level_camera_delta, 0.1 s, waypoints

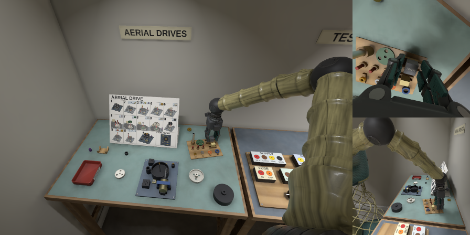R 217 766 744, 0 100 -1, 99 0 15, 42. Base. Head -28 39. Camera 1634, 0 64 77, 100 0 0

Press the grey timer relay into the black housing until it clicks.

R500501500500501500500 B500500500 E502500
